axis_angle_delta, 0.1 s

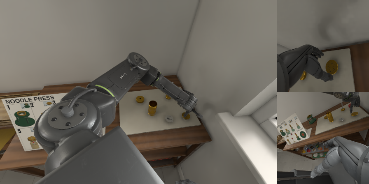R 204 -29 1015, -79 44 -42, 60 70 -38, 81, tips 13 -10 103, 18 89 104, 3 89 105, -11 90 102, -24 88 86. L 590 173 894, 0 0 -100, -99 -10 0, 66, tips 12 0 105, 18 -79 106, 3 -79 105, -10 -79 102, -23 -79 90. Base. Head 50 47. Camera 104 61 1501, 43 52 -73, 77 -64 0

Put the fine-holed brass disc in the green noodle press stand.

right position: 0.0 0.0 0.0
left position: 0.0 0.1 -0.6; gripper: 6.6; thumb: 0.0 0.0 0.0; index: 0.0 0.0 0.0; middle: 0.0 -0.1 0.0; ring: 0.0 0.0 0.0; little: 0.0 -0.1 0.0
base: 0.0 0.0 0.0
head: -0.1 0.0
